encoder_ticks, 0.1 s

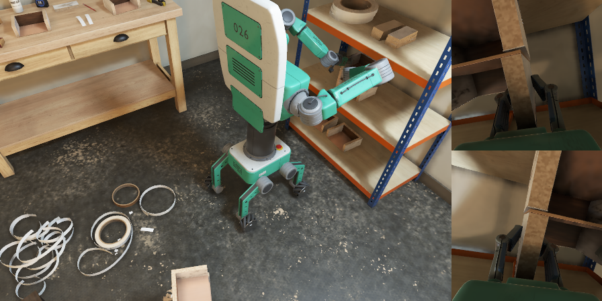R joints 110 13 47 92 24 60 -57, 723 -121 703, 95 -4 -32, 4 100 0, 19. L joints 108 5 49 84 28 56 -61, 731 46 710, 94 -4 -34, 5 100 0, 19. Torso joints 19. Base. Camera -943 -1033 1832, 39 57 -72, 82 -57 -1
3294,2192,2578,3092,2325,2736,1396,19,3281,2108,2605,3009,2365,2683,1357,19,19,0,0,2048

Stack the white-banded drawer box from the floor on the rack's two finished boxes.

3293,2191,2578,3091,2324,2737,1397,0,3279,2108,2604,3010,2354,2688,1362,0,19,0,0,2048
